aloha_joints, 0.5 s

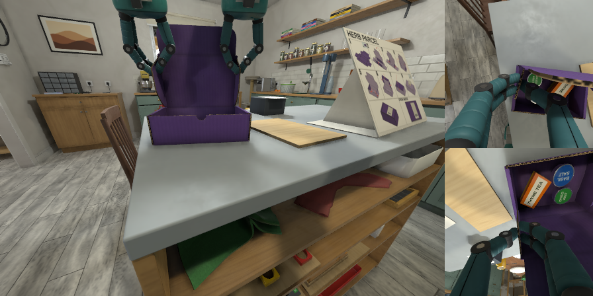R joints 108 53 -60 90 80 -98 -22, 590 -126 296, 32 -3 -95, 13 99 2, 0, tips 0 -7 144, 12 6 146, -12 7 146. L joints 117 48 -73 88 -98 87 -22, 603 69 292, 40 0 -92, 3 -100 1, 0, tips 0 7 144, 12 -5 146, -12 -9 146. Torso joints 429. Base. Camera 194 -16 250, 91 -16 -38, -17 -98 0
[2.047, 0.843, -1.278, 1.543, -1.713, 1.519, -0.386, 0.00, 0.000, 0.007, 0.144, 0.012, -0.005, 0.146, -0.012, -0.009, 0.146, 1.893, 0.919, -1.050, 1.579, 1.399, -1.703, -0.386, 0.00, 0.000, -0.007, 0.144, 0.012, 0.006, 0.146, -0.012, 0.007, 0.146, 0.429, 0.000, 0.000, 0.000]

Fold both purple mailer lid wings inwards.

[1.928, 0.950, -1.432, 2.152, -2.421, 1.488, 0.202, 0.00, 0.000, -0.021, 0.126, 0.012, 0.018, 0.133, -0.012, 0.014, 0.134, 1.740, 1.039, -1.174, 2.208, 0.794, -1.625, 0.084, 0.00, 0.000, 0.021, 0.125, 0.012, -0.015, 0.135, -0.012, -0.016, 0.133, 0.429, 0.000, 0.000, 0.000]
